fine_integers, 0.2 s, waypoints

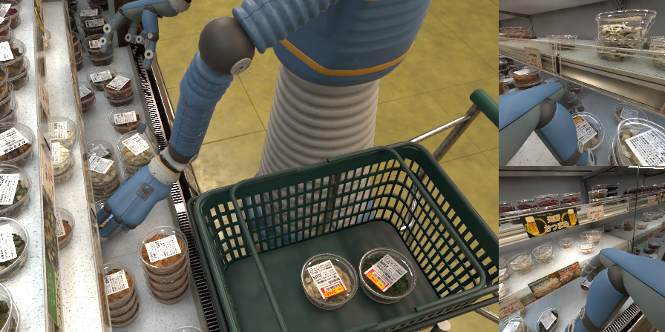R 602 -238 285, 51 43 -74, 68 -73 5, 129, tips 27 -3 198, 41 152 200, 11 152 200, -18 64 106. L 775 184 56, 47 -36 -81, -67 -74 -6, 106, tips 27 -10 198, 42 -145 200, 11 -138 200, -18 -67 92. Camera 662 1058 1161, -22 -62 -75, -94 34 0
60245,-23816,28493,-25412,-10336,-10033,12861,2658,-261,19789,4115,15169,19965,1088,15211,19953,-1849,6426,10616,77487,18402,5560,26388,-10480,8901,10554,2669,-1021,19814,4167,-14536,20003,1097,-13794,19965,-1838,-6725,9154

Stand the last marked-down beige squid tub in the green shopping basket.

60222,-23814,28498,-25428,-10351,-10029,12866,2668,-318,19786,4119,15154,19966,1078,15301,19937,-1852,6425,10629,74797,19641,7096,27006,-8988,8907,9046,2666,-1868,19822,4141,-14159,20072,1099,-13215,19919,-1836,-6838,9084
